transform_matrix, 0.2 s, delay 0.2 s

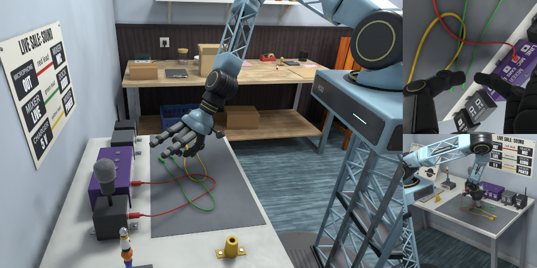R 577 -111 64, 46 23 -86, 59 64 49, 14, tips 0 -20 158, 30 123 159, 0 18 160, -30 124 157. Base. Camera 544 669 572, -4 -88 -48, -100 2 3
matrix: -0.658 0.593 0.463 0.577 0.736 0.637 0.230 -0.111 -0.158 0.492 -0.856 0.064; gripper: 0.014; thumb: 0.000 -0.020 0.158; index: 0.030 0.123 0.159; middle: 0.000 0.018 0.160; ring: -0.030 0.124 0.157
base: 0.000 0.000 0.000

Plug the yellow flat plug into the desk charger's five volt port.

matrix: -0.331 0.892 0.306 0.536 0.941 0.335 0.044 -0.217 -0.064 0.303 -0.951 0.052; index: 0.030 0.124 0.157
